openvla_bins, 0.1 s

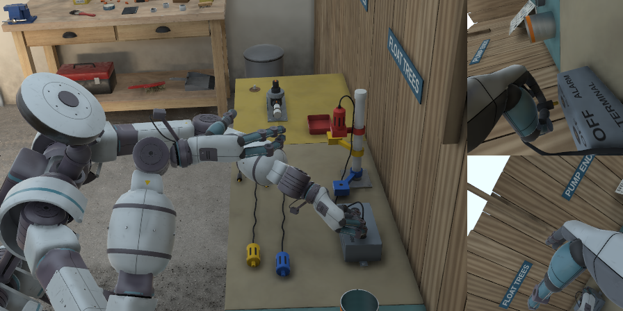R 48 -73 1309, 65 -46 60, 76 35 -55, 119, tips 21 -14 152, 30 130 154, 6 130 155. L 399 209 1695, 95 23 20, -6 -48 88, 5, tips 24 -39 133, 27 -73 136, 9 -56 78. Base. Camera 1211, -7 -85 -53

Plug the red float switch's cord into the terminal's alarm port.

128 128 128 128 128 128 255 128 128 128 128 128 128 128 128 128 128 129 129 128 128 128 0 128 128 128 128 128 128 128 128 128 128 128 128
